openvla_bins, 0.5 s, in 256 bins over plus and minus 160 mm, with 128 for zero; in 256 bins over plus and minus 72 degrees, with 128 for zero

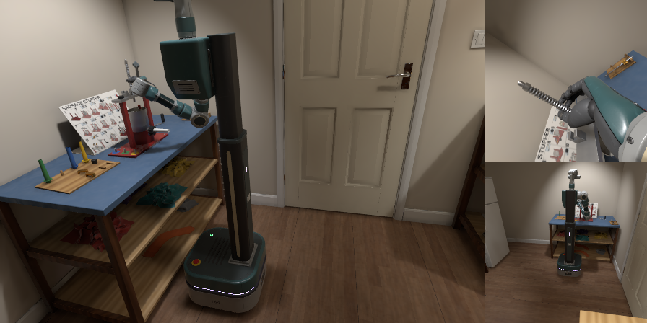R -596 -432 1542, -86 -16 49, 52 -35 78, 10, tips 15 33 124, 25 58 126, 7 59 125, -10 43 56, -22 42 51. Base. Camera 1349, -7 -90 -43

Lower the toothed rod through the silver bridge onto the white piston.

129 136 132 128 128 128 0 128 128 128 128 128 128 128 128 128 128 128 128 128 128 128 128 128 128
